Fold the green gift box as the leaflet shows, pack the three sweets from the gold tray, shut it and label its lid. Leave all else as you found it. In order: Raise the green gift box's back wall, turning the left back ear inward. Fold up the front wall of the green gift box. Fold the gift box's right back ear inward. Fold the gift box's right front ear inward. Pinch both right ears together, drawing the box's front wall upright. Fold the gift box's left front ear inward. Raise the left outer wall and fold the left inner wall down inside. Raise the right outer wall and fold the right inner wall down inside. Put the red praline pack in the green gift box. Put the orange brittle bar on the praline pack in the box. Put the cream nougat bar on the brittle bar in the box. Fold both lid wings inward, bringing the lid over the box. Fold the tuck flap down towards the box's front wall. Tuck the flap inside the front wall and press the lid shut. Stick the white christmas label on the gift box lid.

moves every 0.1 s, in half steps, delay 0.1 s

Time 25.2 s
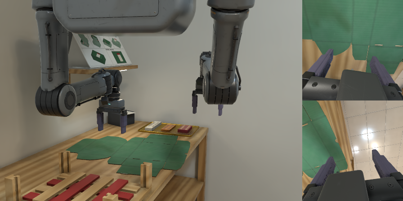C509 R558567568500600500594500465094e551529479 L460586564500600500594500465094e431539479

hold
R500494500 L500494500
R500482500e500482500 L500482500e500482500
R500466500e500464500 L500466500e500464500
R501454502e500456500 L501454502e500456500
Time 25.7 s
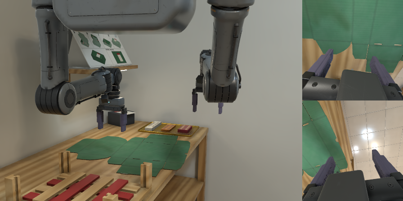C509 R558564568500600500594500465094e551528479 L460583564500600500594500465094e431538479

R500450500e501458502 L500450500e501458502
R500454500e501458502 L500454500e500460500
R500458500e500460500 L500458500e500460500
R500460500e500460500 L500460500e500460500
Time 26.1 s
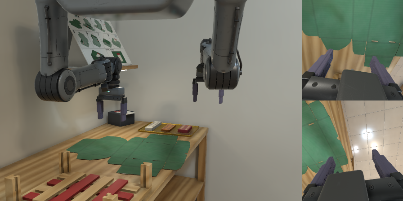C509 R558554568500600500594500465094e551518480 L460572564500600500594500465094e431529479

R500464500e500460500 L500464500e500460500
R500476500e499462498 L500476500e499462498
hold
hold
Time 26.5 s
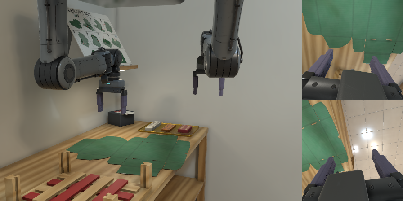C509 R558547568500600500594500465094e551510479 L460566564500600500594500465094e431520479

hold
hold
hold
R485516467503488498500 L512504490503500498476
R470532431507476493500 L524508478508502497500
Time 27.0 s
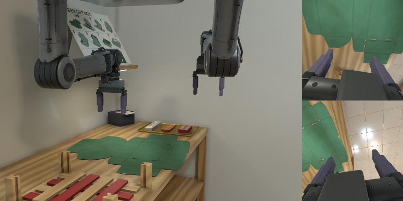C509 R558547568500600500594500465094e551509479 L460566564500600500594500465094e431519478

R464542411507472493500 L526512467509502496500
R466540417507472493500 L525512472511502495500
R466538422507472493500 L527510475511502495500
R465540420507472493500 L526510474509502496500
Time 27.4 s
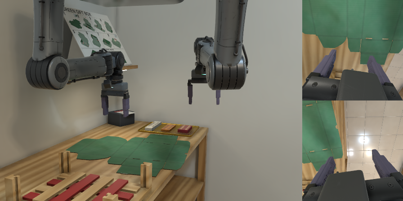C509 R551555552505600506599496484094e551517459 L466568559503600507593500464073e427519472

R465540420508472495500 L526510474509502496500
R466538422508472495500 L527510475509502496500
R465538420507472493500 L527510475509502496500
R465538420507474493500 L526510474509504496500
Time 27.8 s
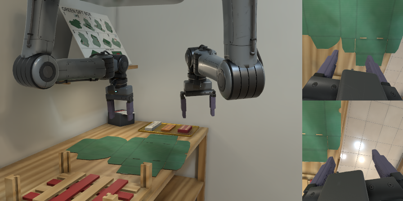C509 R543564534508599514599491506094e556519438 L472570553506599515593500463070e420518468

R466538422507474493500 L527510475509504496500
R468536428508474495500 L525510476508502495500
R481522455505484497500 L516504485
R495506484 L506500494502500499500
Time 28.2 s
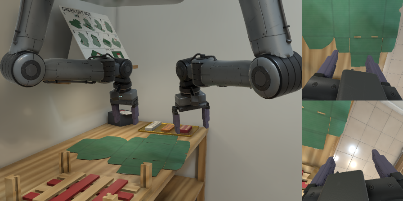C509 R536572517510597522596485525094e573514425 L478573547509597521592500461070e411516469

hold
R499500503498500501500
hold
hold
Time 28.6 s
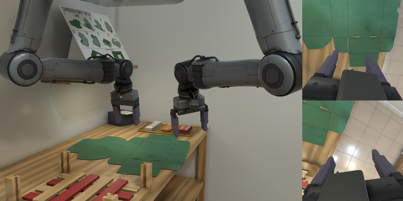C509 R535573515510597522595484527094e575513424 L478573547509597522592500461070e410516470

hold
B501498503
B502494510
B504490517
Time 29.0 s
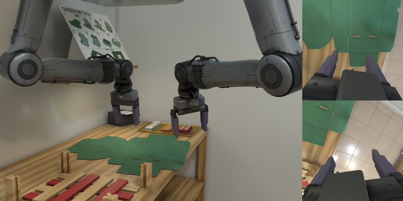C509 R535573515509597522595485528094e575513424 L478573547509597522592500461070e410516469

B506486523
B508482530
L501500502 B510479536
B512475542
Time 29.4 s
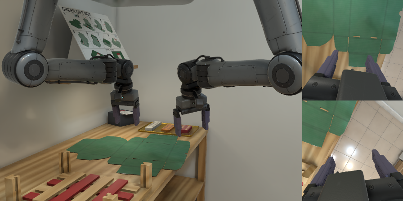C509 R537573519508597523592484535094e583513431 L478573546507597523595500469070e416516464

B514472548
B515469554
B516466558
B518463563
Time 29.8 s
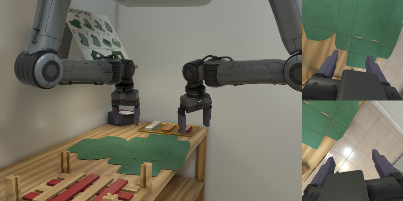C509 R540573528504597524586484549094e599513447 L477573546504597524599500484070e428516455

B519461568
B520459571
B522457574
B523455577
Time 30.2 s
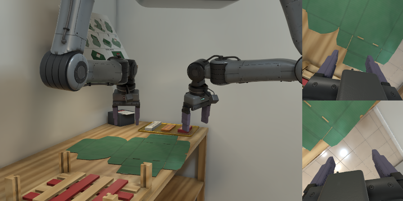C509 R542573540499597524573484566094e616513473 L477573544499597524600500505070e448516446

B523454579
B523453581
B524453582
B524453582
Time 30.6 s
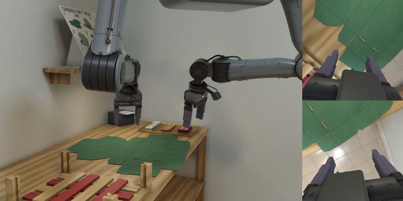C509 R541573555493597523555484582094e629513508 L478573543493597523596500530070e473516441

B525452583
B524453582
B524454581
B523455579
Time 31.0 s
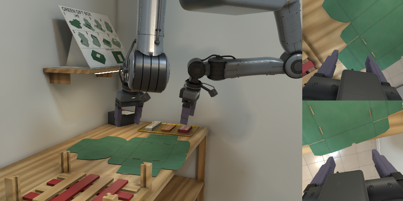C509 R537573570488597521532484593094e633513546 L478573542487597520585500553070e499516442

B522455577
B521457573
B520459570
B519462566
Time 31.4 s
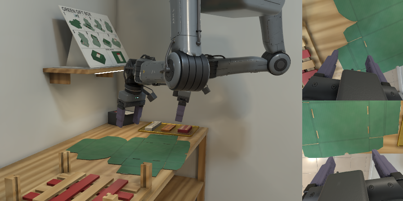C509 R529573582483597517510484598094e629513582 L478573541483597517570500571070e523516448

B518464562
B516466558
B515469553
B513473547
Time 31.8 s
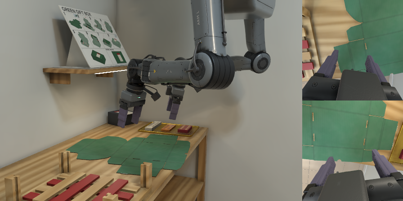C509 R521573590480597514491484598094e618513610 L479573541480597513556500583070e540516458

B511476541
B509479535
B508483529
B506487522
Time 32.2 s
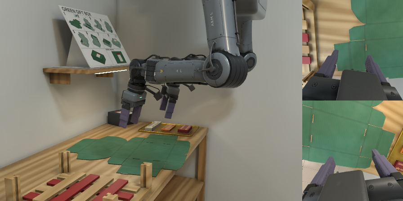C509 R515573595479597511479484597094e609513627 L479573540479597511545500589070e551516466

B504491515
B502495509
hold
hold
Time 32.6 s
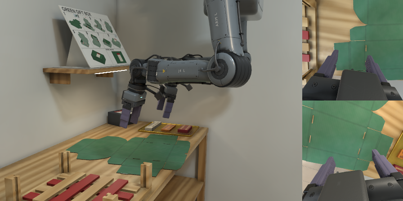C509 R513573596478597510475484596094e604513633 L479573540478597510541500591070e555516470

hold
hold
hold
B497500499
B488502495
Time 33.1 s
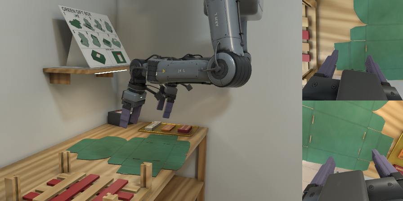C509 R513573596478597510475485596094e604513633 L479573540478597510541500591070e555516470

B478504491
B476505490
B485503494
hold
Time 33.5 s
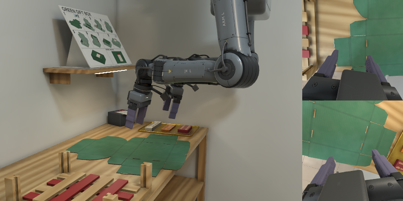C509 R521573592479597510477485596094e613513628 L486573537479597510543500590070e560516466

hold
hold
hold
hold
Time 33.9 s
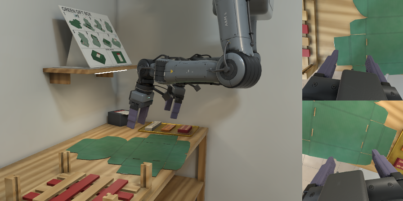C509 R521573593478597511478484596094e614513628 L486573537478597510544500590070e560516466

hold
R500502500 L500502500
R500512500e500512500 L500512500e500512500
R500522500e500524500 L500522500e500524500
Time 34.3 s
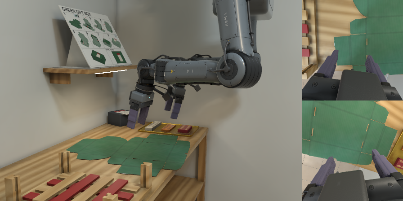C509 R521573592478597511478485596094e614513628 L486573537478597510544500590070e560516466

R500524500e502526499 L500524500e500526500
R500514500e502516499 L500514500e500516500
hold
hold
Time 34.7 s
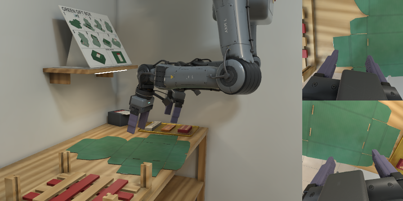C509 R521577592478597511478485596094e614518628 L487577537478597510544500590070e560520466

R500500500
hold
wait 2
Le492498491
hold
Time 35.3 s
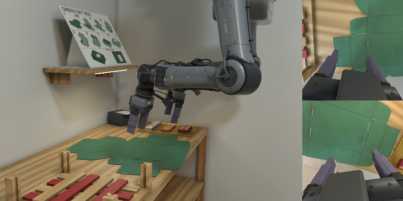C509 R521577592478597511478484596094e614518628 L487577538478597510544500590070e560520466

Le486498490
Le482500490
Le481500493
R501502502 L500502507
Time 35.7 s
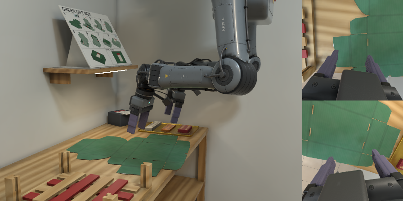C509 R521577592478597511478484596094e614518628 L486577537478597510544500590070e557520463

R510518515495508496500 L502516539500500496500e469508525
R521534529491516494500 L504534576502500492500e454516551
R526540536490520492500 L500538593502502492500
R524540537492520491500 L503540593501502490500
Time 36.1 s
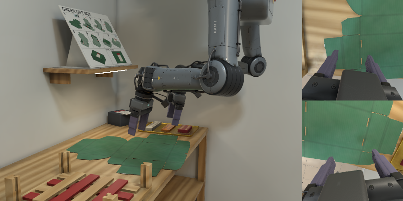C509 R524582597482598508485489598094e618519622 L487582548482598511544498590070e549521468

R525542534492520491500 L501540590501500490500
R526540536490520492500 L502538592502500492500
R526540536490520492500 L502538592502502492500
R525540534490518492500 L501538590502502492500
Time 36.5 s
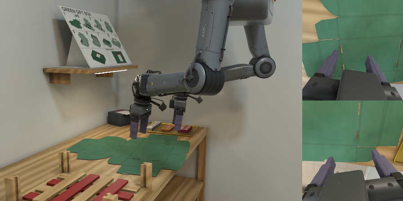C509 R530592605490599502500498600094e624519607 L487591569489599511544495590070e540523485

R523540535493518493500 L502538592502502492500
R525540534492520491500 L502538592502500492500
R526540536490520492500 L502540592502500492500
R522538531491518494500 L501536583500502493500e457462595
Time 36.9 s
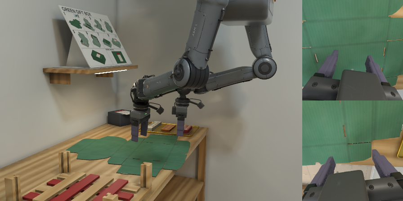C509 R535601612496600496515504599094e622520596 L487600589496599512544491589070e532521504

R512522518495510496500 L502522551
R502506506499504498500
hold
hold
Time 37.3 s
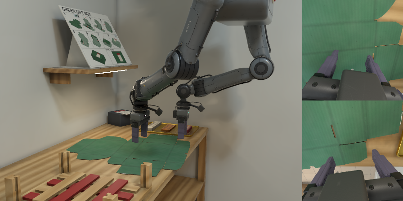C509 R537605616498600493522507597094e619520591 L487604599498599512545490589070e526515518

L500500500502500499500
hold
R500512500 L500512500
R501532502500498500500 L498530501500498500500e481488515
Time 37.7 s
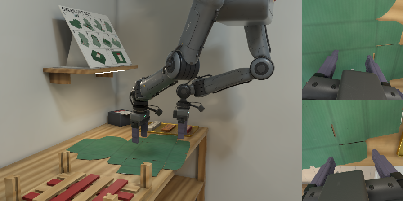C509 R538605615498600493522507597094e619520591 L487604598498599513545489589070e526515517

R499538503 L498538501502498499500e475484521
R497530499 L497534499e480486520
R499518491e498504516 L500522500
R501508483500502500500e504502509 L500510500500500500500
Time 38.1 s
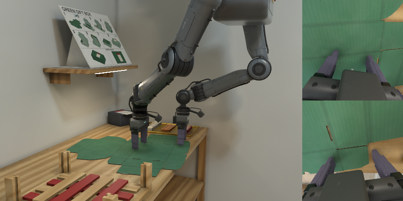C509 R537612615498600493521507598094e617521594 L487611598499599513544489589070e522512521

R501504468500506500500 L498510494
R505502449499514498500 L494508487
R507502441497520499500 L494510483
R506502439497520502500 L492510481
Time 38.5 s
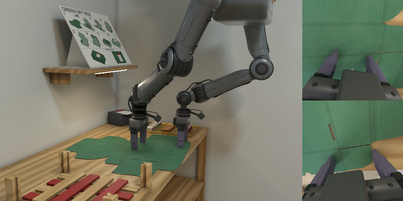C509 R538612609499600495528505596094e619521596 L486611598498599512544490589070e522512521

R505502437497520502500 L494510480
R504502436497520499500 L495510477
R503492450497516499500 L496500479
R506472480 L499482487
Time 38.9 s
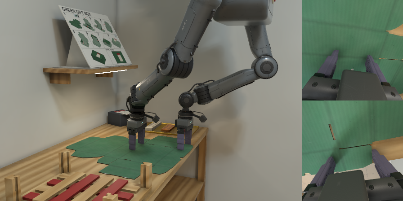C509 R539612598498600496542505591094e622520594 L484611595498599512544490589070e521513518

R497466499497492502500 L493474485
R477478498498468501500 L479482475502500499500
R461492487502454499500 L468496454499500498500
R455496482503450501500 L464498447497500499500
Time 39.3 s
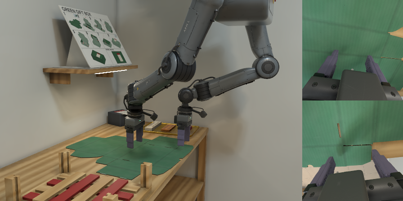C509 R536607596498600494529506596094e623520594 L481608589499599513544489589070e522516513

R459496484503450501500 L466498451497500499500
R460496483501450502500 L470498453498500497500
R459498484501448502500 L467498450
R459498484503448501500 L467500450499500498500
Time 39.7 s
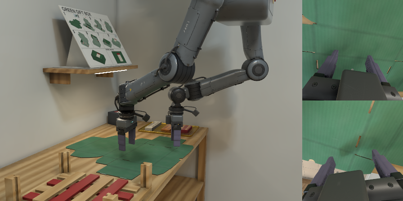C509 R527606592499600495490504599094e614522601 L474607578501599511544490589070e521517506

R459496484503450501500 L467500450497500499500
R460496483502450499500 L467498452497500499500e481496479
R459496481502450499500 L466498451496500498500
R458496482501450502500 L465498449
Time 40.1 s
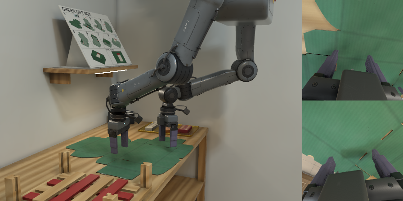C509 R518605588501600498452502588094e603524605 L467607567501600509544491589070e519517501

R459496484501450502500 L467500450499500498500
R460498483501450502500 L470500450499500498500
R458496482503450501500 L466498451497500499500
R457496485503450501500 L466498451496500498500
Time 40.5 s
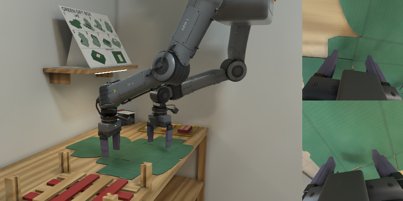C509 R508605584500600499422501563094e592523607 L459606556503600508544492590070e516516497

R468496487501462502500 L474498464
R487498494500482500500 L489500483
hold
hold
